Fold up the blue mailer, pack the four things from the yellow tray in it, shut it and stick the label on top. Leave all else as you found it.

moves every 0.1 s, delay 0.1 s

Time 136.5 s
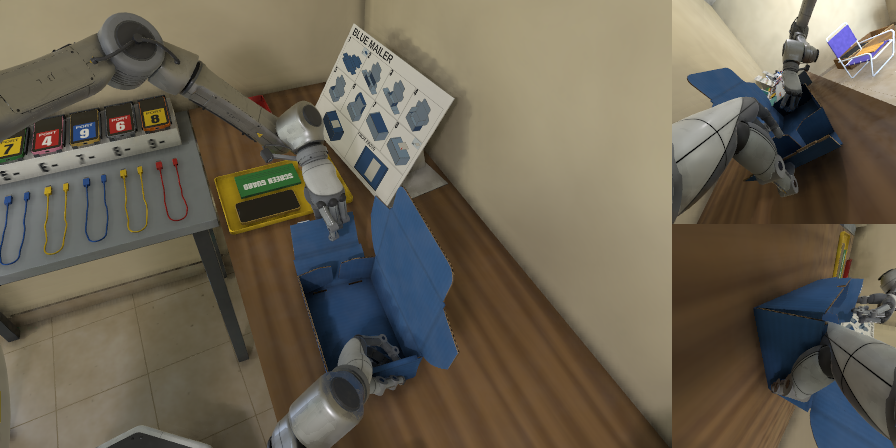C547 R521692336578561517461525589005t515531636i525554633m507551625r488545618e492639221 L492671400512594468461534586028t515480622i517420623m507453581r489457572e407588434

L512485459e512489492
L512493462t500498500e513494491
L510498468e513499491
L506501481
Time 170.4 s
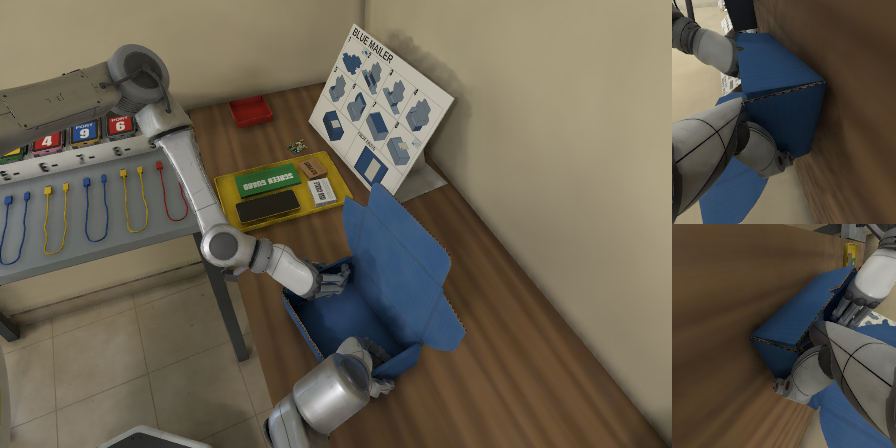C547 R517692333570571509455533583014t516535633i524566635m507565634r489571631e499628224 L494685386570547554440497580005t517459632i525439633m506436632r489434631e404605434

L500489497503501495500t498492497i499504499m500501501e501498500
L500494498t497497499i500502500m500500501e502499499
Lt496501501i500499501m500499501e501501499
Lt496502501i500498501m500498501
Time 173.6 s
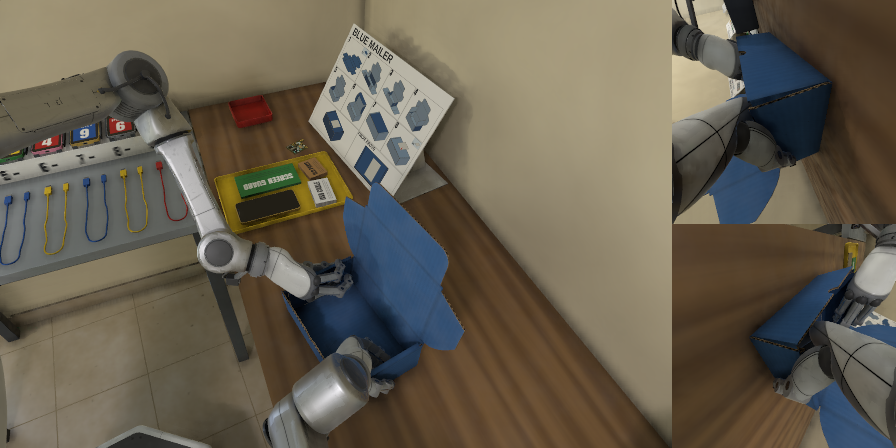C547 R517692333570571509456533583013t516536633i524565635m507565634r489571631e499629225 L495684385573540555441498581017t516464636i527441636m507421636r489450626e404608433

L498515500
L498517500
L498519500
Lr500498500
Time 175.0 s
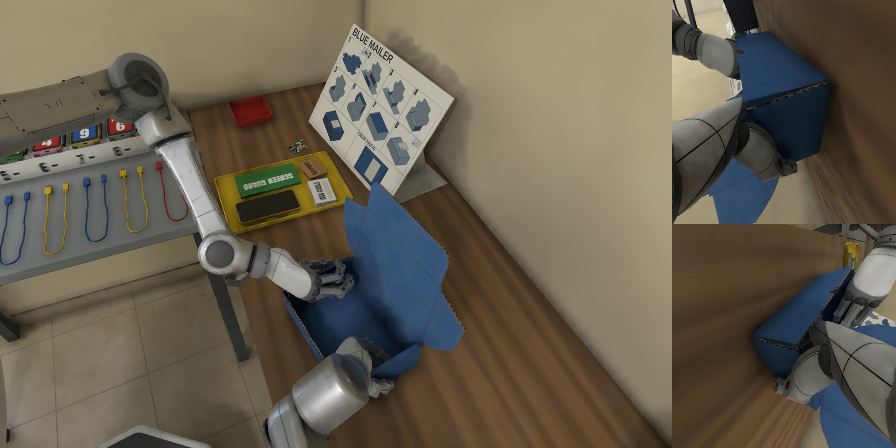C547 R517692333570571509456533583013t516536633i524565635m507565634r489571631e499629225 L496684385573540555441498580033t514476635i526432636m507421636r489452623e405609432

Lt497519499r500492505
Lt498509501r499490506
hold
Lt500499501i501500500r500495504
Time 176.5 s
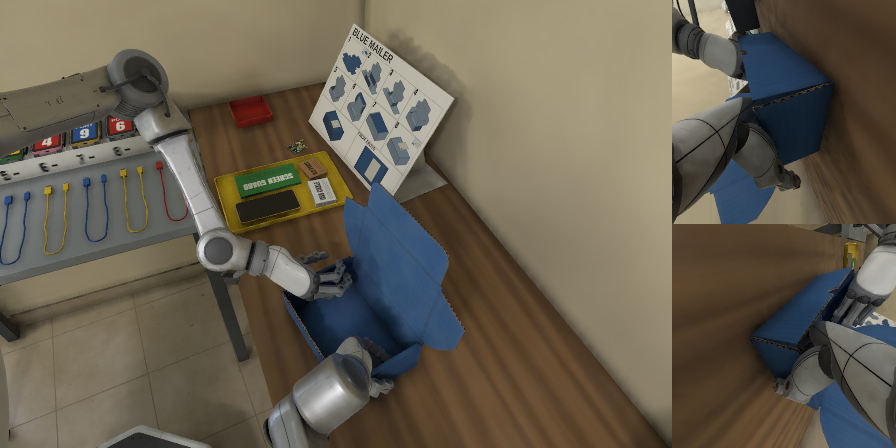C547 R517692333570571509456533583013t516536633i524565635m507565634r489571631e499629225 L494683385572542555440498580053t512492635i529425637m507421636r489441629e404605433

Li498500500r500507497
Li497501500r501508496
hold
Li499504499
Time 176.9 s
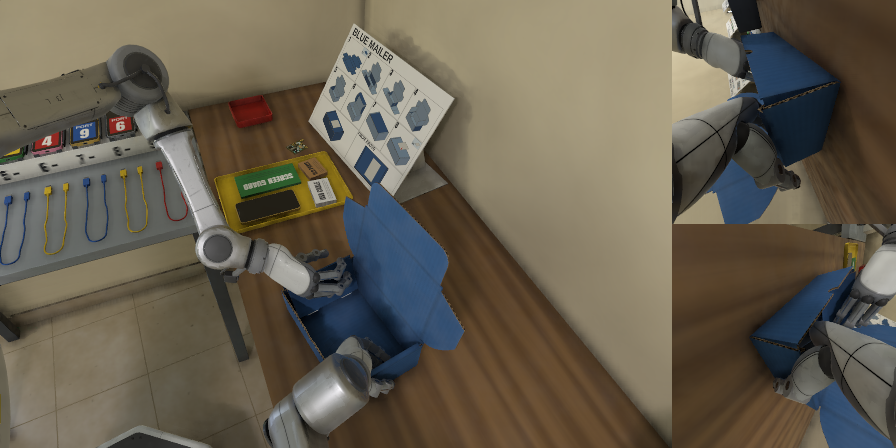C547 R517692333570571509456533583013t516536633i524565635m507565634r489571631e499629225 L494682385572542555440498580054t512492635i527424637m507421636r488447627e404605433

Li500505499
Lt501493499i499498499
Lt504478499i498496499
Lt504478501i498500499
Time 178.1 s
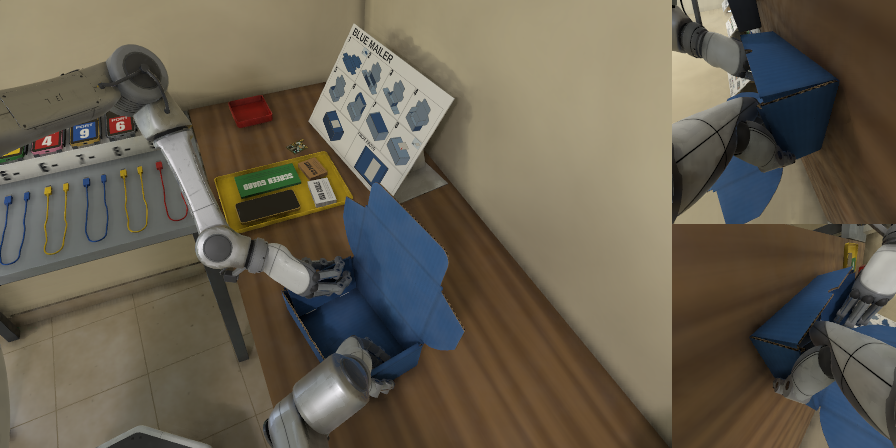C547 R517692333570571509456533583013t516536633i524565635m507565634r489571631e499629225 L494682386572542555440498580020t517459635i529426638m507421636r489448626e404605434

Lt504482494
hold
Lt500499500i496503499
Lt500499499i497510499
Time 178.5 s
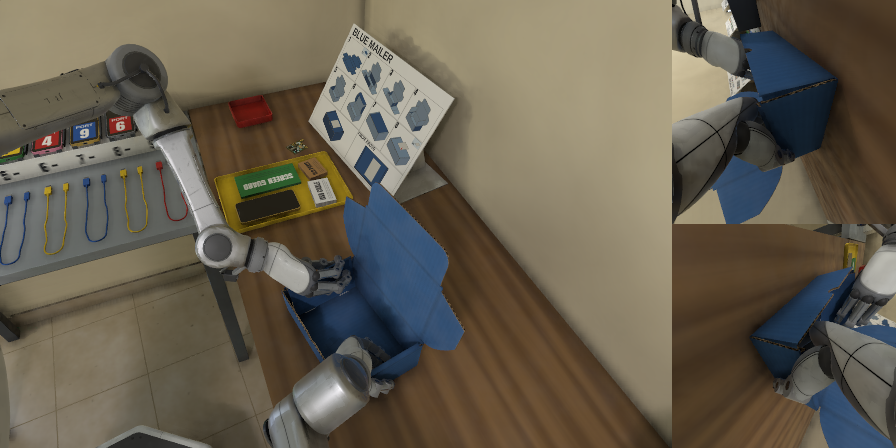C547 R517692333570571509456533583013t516536633i524565635m507565634r489571631e499629225 L494682386572542555440498580018t517458635i529426638m507421636r489448626e404605434

hold
Lt501494497i499509499
Lt502491496
Lt503487496
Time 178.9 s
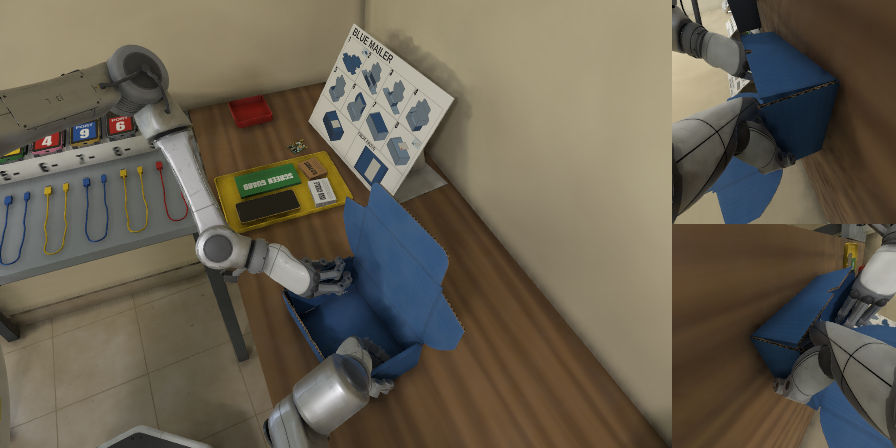C547 R517692333570571509456533583013t516536633i524565635m507565634r489571631e499629225 L494682385572542555440498580020t516462635i526432637m507421636r489448626e404605433

Lt504481494
L500500499
hold
Lt501496500
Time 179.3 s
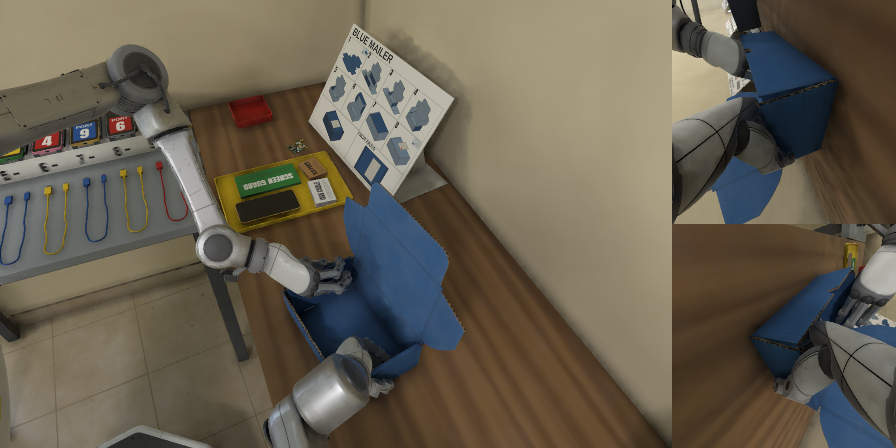C547 R517692333570571509456533583013t516536633i524565635m507565634r489571631e499629225 L494682386572542555440498580017t517459634i526432637m507421636r489448626e404605434

Lt501495500
Lt501494500
Lt502489498
Lt503486497i499506499
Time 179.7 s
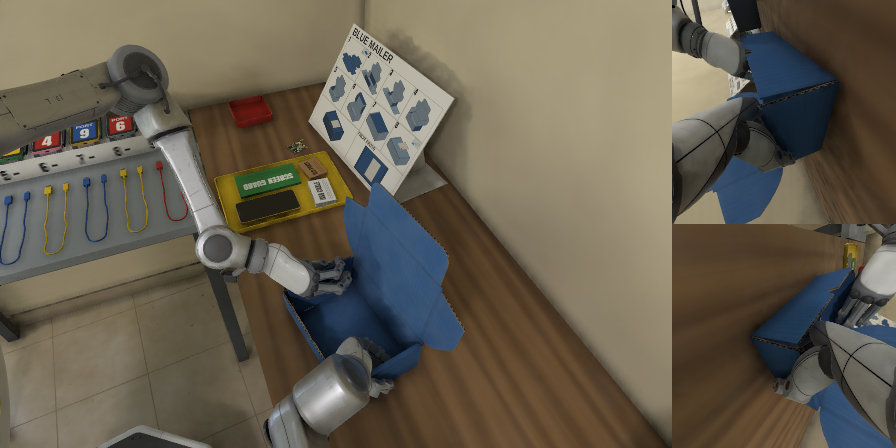C547 R517692333570571509456533583013t516536633i524565635m507565634r489571631e499629225 L494682385572542555440498580019t516462636i526433637m507421636r489448626e404605433

Lt503485495
L501504499502500502500
L501507498504500503500
L501510498504501502500
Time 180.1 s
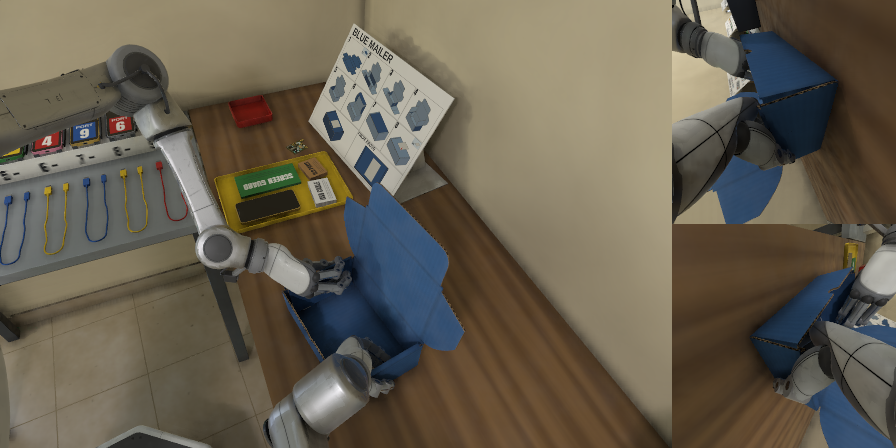C547 R517692333570571509456533583013t516536633i524565635m507565634r489571631e499629225 L494683385571542556440495580016t517460636i525435637m507421636r489448626e405605433

L501511498
L501511499500500501500t501496498
L500514499t501493497i499505499r500501500
Lt502489495i499506498
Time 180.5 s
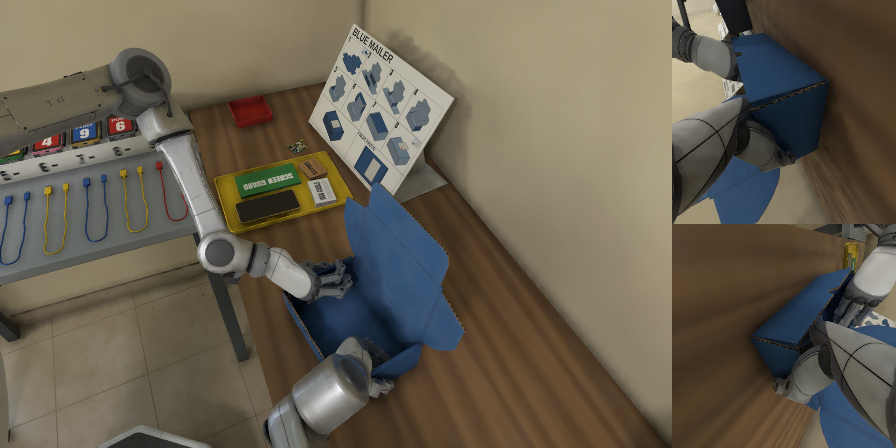C547 R517692333570571509456533583013t516536633i524565635m507565634r489571631e499629225 L495684385572540557440493580017t516462635i525437637m507421636r488449625e406607432

Lt503485494i498507498r501500501
L499513500t504480493r501498502
Lt505475492r502497502
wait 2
R499504499506501496500t500503500i500499500
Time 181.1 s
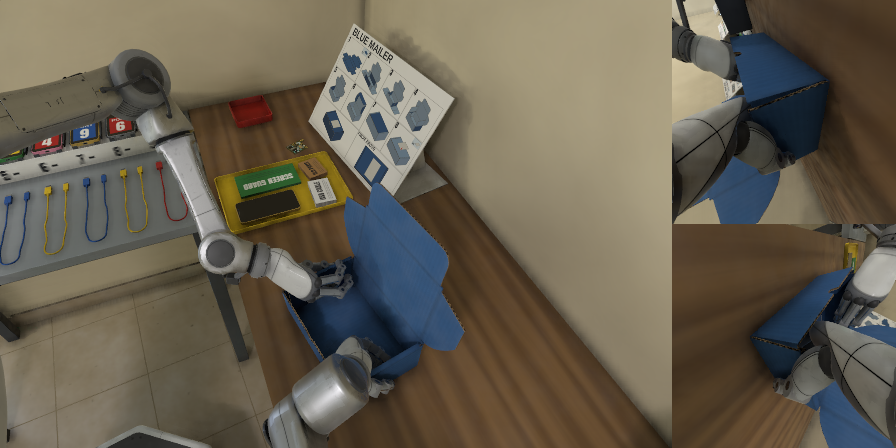C547 R517692333570571509456533583013t516536633i524565635m507565634r489571631e499629225 L495684385572539557441493580016t516462635i524439637m507421636r489449625e406607432

R499496499512499496500t500501500
R503491501516498492500t500499500i500500499
R508487503516498488500i500500499 Lt501493499r499500502
R511486505516498486500r500499500 Lt502490498r499500503
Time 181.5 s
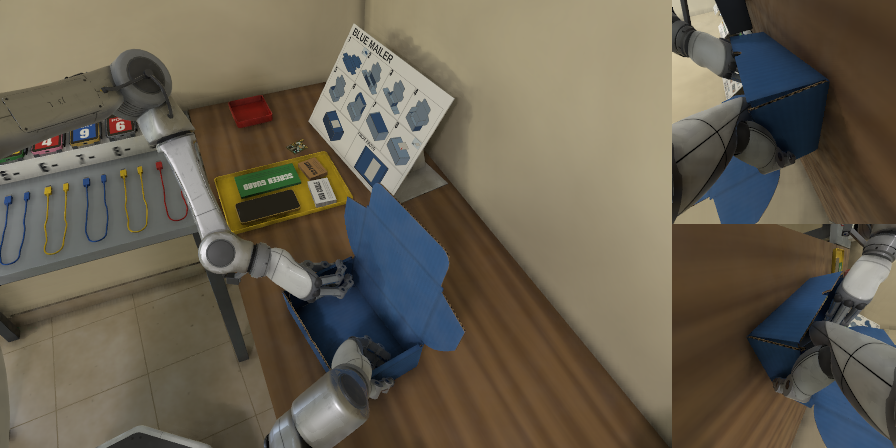C547 R518689334573565522455522587014t516536633i524566635m507565634r489571631e493635217 L495684385572540557441493580016t516461635i523439637m507421636r489448625e406607432

R512487506515497487500i500499500r500498500 Lt503486497
R513488506514497487500r500497500 Lt504481495r500498503
R512488506512498488500 Lt505476493r501495504
R508493504507499492500i499497500 Lt505473490r501494504
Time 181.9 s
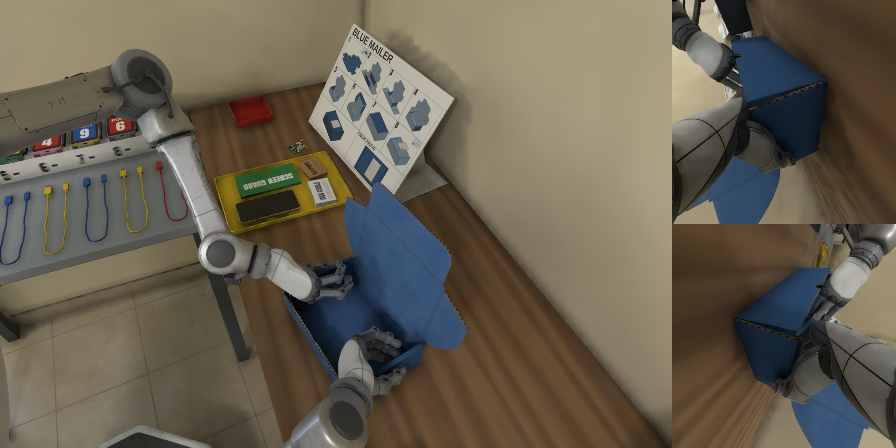C547 R523683337581546536454512588015t516535633i525568635m507565634r489568631e484645213 L495685385572540557441493580016t516462636i523439636m507421636r488450626e406607432

R503497502503500497500
Rt500502499i499496499
Rt501503499
Ri500496499
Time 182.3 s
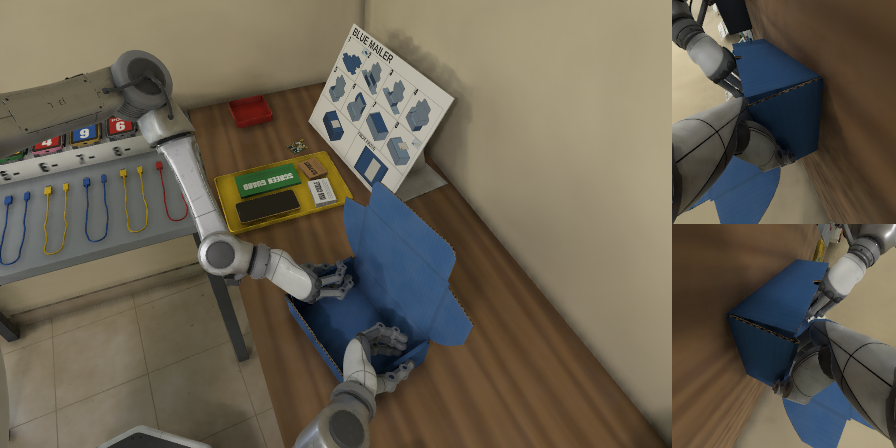C547 R525681338583541538455510589016t516534633i524567635m507565634r489568631e483648213 L495684385572539557440493580015t517460635i523437637m507421636r488448626e406607432

Rt501504499
Ri500496499
Rt501505499
R500501501
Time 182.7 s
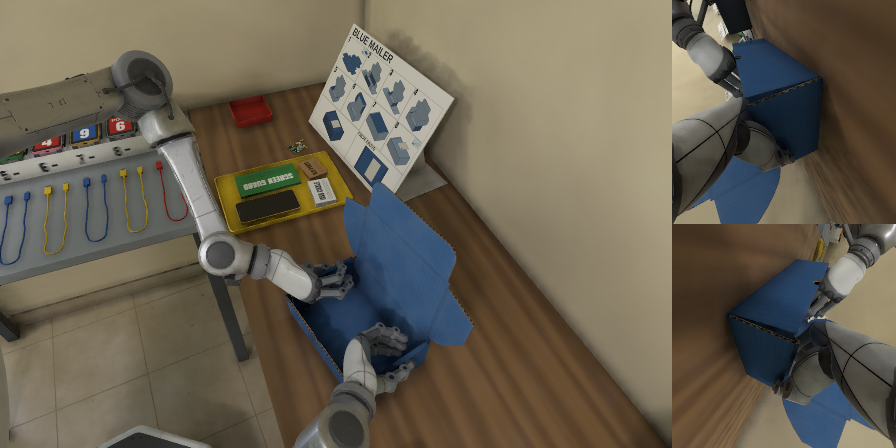C547 R525681338583540538455510589016t516534633i524566635m507565634r489568631e483648213 L495684385572539557440493580015t517460635i523437637m507421636r488448626e406607432

Rt501506499i500496499
Lt501497498r501501499
Rt501506499 Lt501495497
Rt501506499i499496498 Lt501493496
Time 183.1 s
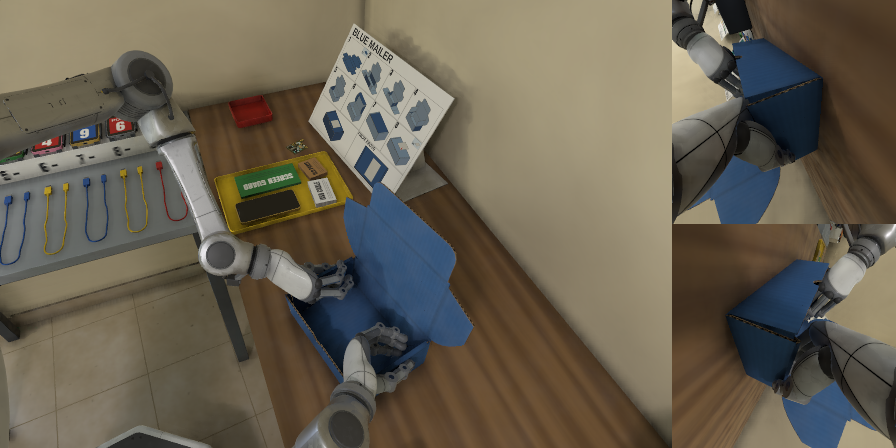C547 R525681338583540538455510589015t516535633i524566635m507565634r489568631e482648213 L495684385572539557440493580016t517461635i523438637m507421636r488449625e406607432

Lt502488496r501499500
R500501501 Lt503484495r502498502
Rt501506498i500496499 L495514501t504480495r502496503
L495517500
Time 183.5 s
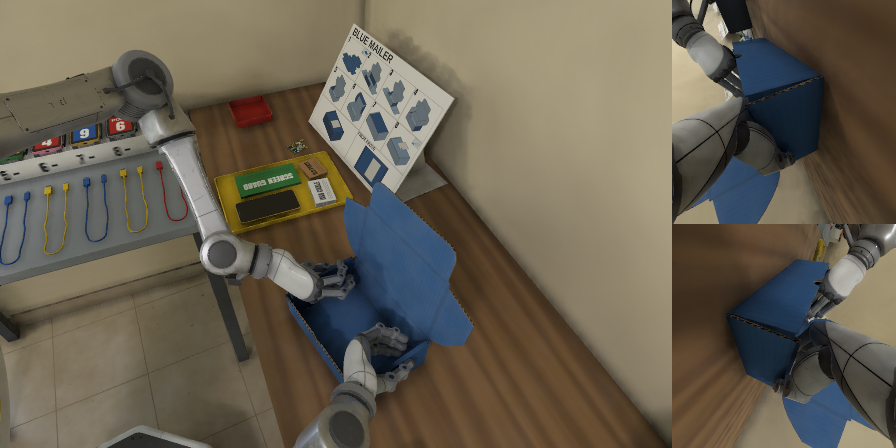C547 R525681338583540538455510589014t516535634i524566634m507565634r489568631e482648213 L496684385572539557440493580016t517461635i523438637m507421636r489449625e406607432

L495521500t501495500r499499502
L495523500t501492499r499499503
L495525500t502489498r499498503
L494526500t503484495r500496504
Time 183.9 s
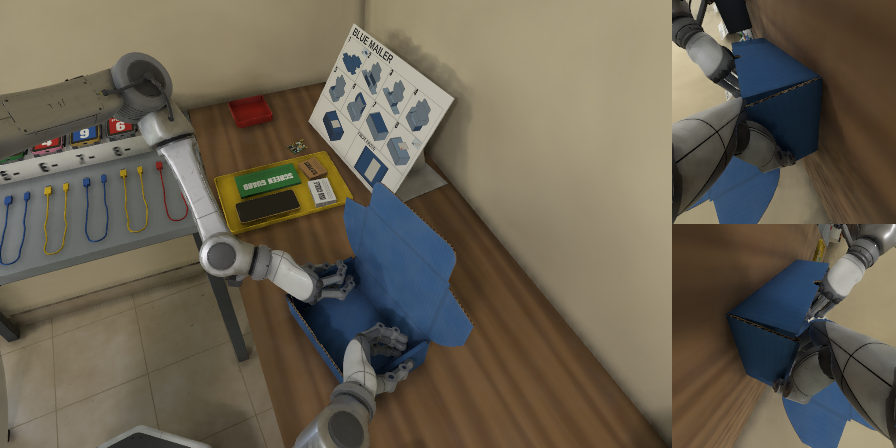C547 R525681338583540538455510589014t516535633i524566635m507565634r489568631e482648213 L496685385572538557440493580017t516463636i523439636m507421636r488451625e406608432

L494526501t503483494r501494504e502511496
Rt501506498 L501501502500500500500t503485494r501493505
hold
Lt501495499r501498501
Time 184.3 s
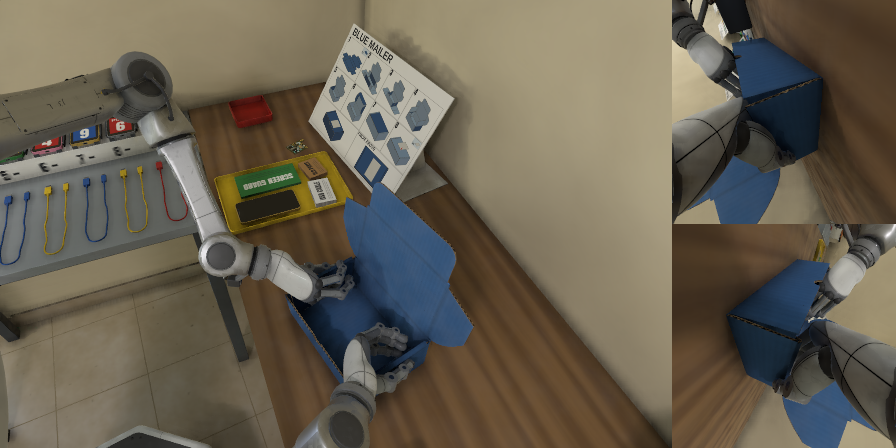C547 R525682338583541538455510589013t516535633i524564634m507565634r489568631e483648213 L496684385572538558440494580015t517461635i523438637m507421636r488449626e406608432

Rt501507498 L498503499t501493498
Lt502490498r501498499
Lt503486496i499493500r502497500
Ri500498500 Lt503483495i498493501
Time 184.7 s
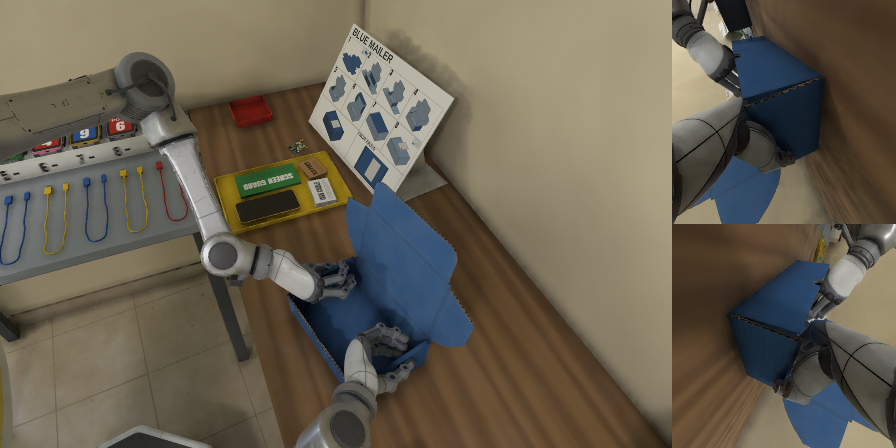C547 R525681338583541538455510589013t516535633i524564634m507565634r489568631e483648213 L496684385572538558440494580016t517461635i523437637m507421636r489448625e406608432

Ri500499500 Lt504481493i497493500r501498502
Rt501508499 Lt504480493i499491501r499499502
Lt504480492i501493500r499502502
Ri499499500 Li502496501r499505501
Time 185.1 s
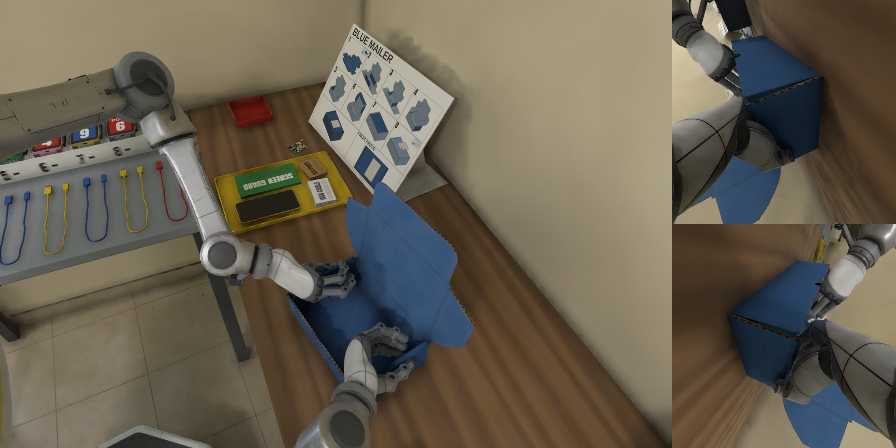C547 R525681338583541538455510589014t516535634i524564635m507565634r489568631e482648213 L496684386572538558440493580019t517458635i521426637m507421636r489447626e406607432

Rt502508498 Lt504481493r499505501
hold
Rt502509497i500499499 Lt500501500r501497499
Li501503499r501494500
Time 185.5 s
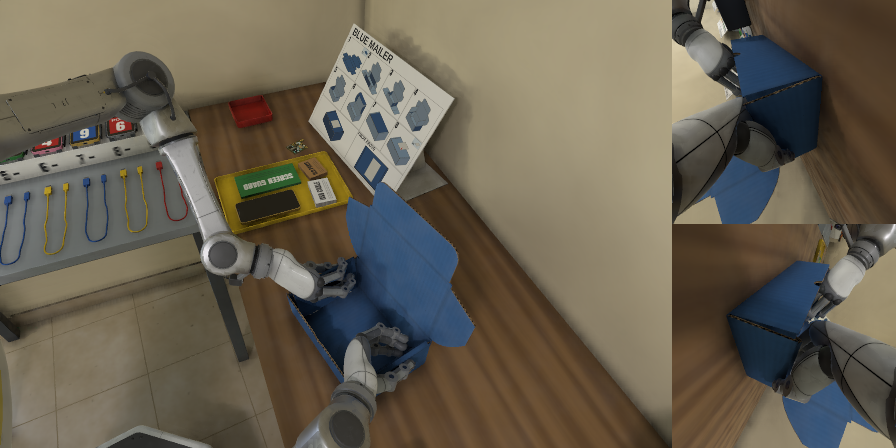C547 R525681338583541538455510589014t516535634i523565635m507565634r489568631e482648212 L496684386572539558440493579019t517458635i523425638m507421636r488452626e406607432

Lr501494500
Lt501497499i501503499r501493501
Rt502508497 Lt501494499i501503499r501491502
Ri501499500 L498502499t502491498r501489504
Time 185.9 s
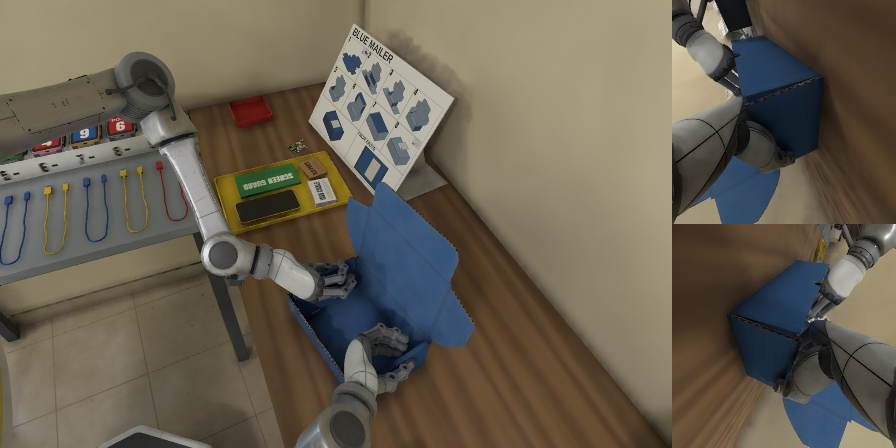C547 R525681338583541538455510589014t516536633i524566634m507565634r489568631e482648212 L496684385572538558440494580021t517460635i524427637m507421636r489449623e406607432

L497500499
L497498500
Rt502509497 L497496501
L498495501t500499500i498500501r499506500
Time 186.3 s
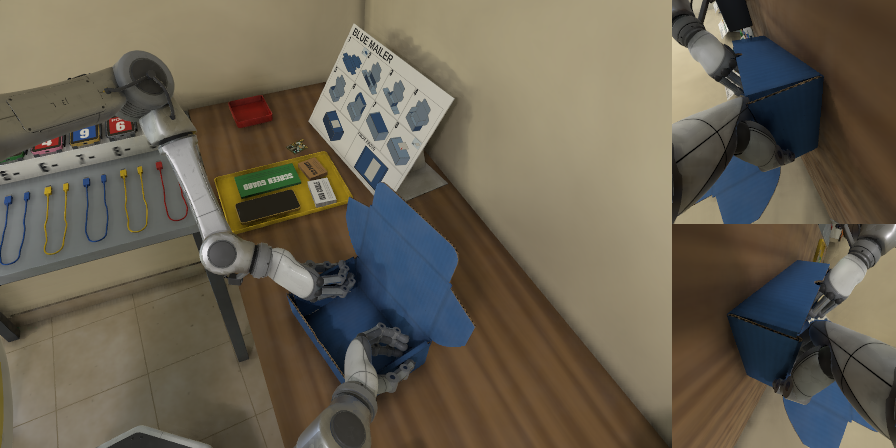C547 R525681338583541538455510589014t516536633i525566635m507565634r489568631e482648212 L496684386572538558440494580018t517458635i525426637m507421636r490442626e405607432

Lt500499499i496501501r499507500
Li495503501r499508499
Rt501507498 Lt501496498r500505499
Ri499498499 Lt501493497i500504499r500501499
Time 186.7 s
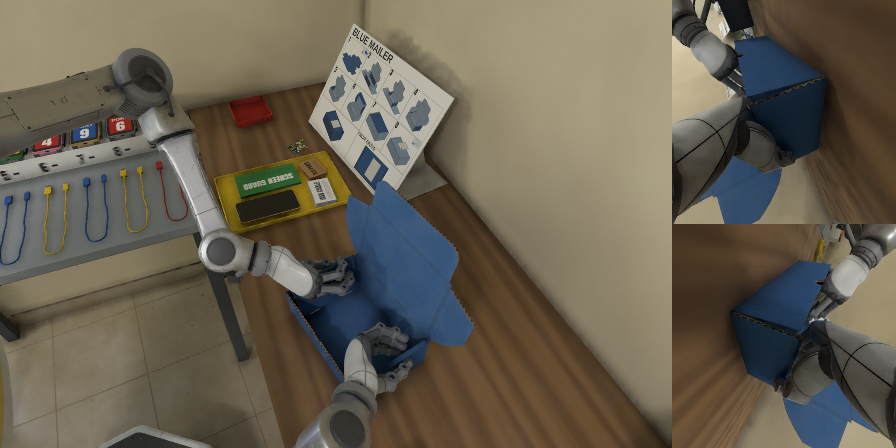C547 R525681338583541538455510589012t517537632i525566635m507565634r489568631e482648212 L496683386572538557440493580021t517461635i520426639m507421636r489450626e405606433

Rt501506499 Lt502490496i504498500r500499500
Ri499497500
Rt501506499
Ri500497500 L499499499
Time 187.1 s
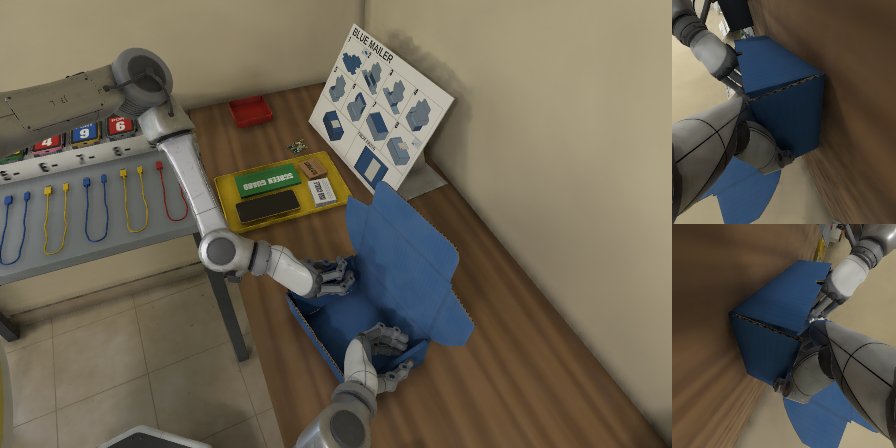C547 R525681338583541538455510589013t516536633i524566635m507565634r489568631e482648212 L496683386572538557440493580020t517458633i523423639m507421636r489449626e405606433

Rt501506498 Lt500500501i500502499
Lt500501500i500501500
Li499500500
Ri500497499 Lm500501500
L500500500499500502500i500501500m500502500
